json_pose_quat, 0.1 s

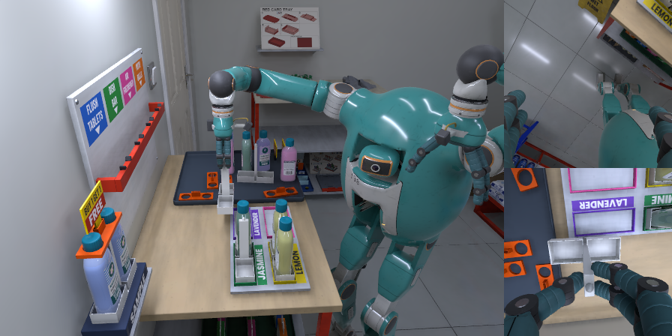R 494 -268 205, 3 4 -100, 55 83 5, 5, tips 0 -11 144, 12 11 146, -12 11 146. L 270 255 316, 0 0 -100, 0 -100 0, 126, tips 0 75 145, 12 -74 147, -12 -74 147. Base. Camera 956 521 676, -51 -72 -47, -81 58 0
{"right": {"position": [0.494, -0.268, 0.205], "rotation": [0.009, 0.288, 0.957, 0.023], "gripper": 0.005, "thumb": [0.000, -0.011, 0.144], "index": [0.012, 0.011, 0.146], "middle": [-0.012, 0.011, 0.146]}, "left": {"position": [0.270, 0.255, 0.316], "rotation": [0.000, 1.000, 0.001, 0.000], "gripper": 0.126, "thumb": [0.000, 0.075, 0.145], "index": [0.012, -0.074, 0.147], "middle": [-0.012, -0.074, 0.147]}, "base": [0.000, 0.000, 0.000]}

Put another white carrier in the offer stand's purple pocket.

{"right": {"position": [0.486, -0.217, 0.193], "rotation": [0.010, 0.278, 0.960, 0.024], "gripper": 0.000, "thumb": [0.000, 0.002, 0.138], "index": [0.012, 0.002, 0.141], "middle": [-0.012, 0.001, 0.142]}}
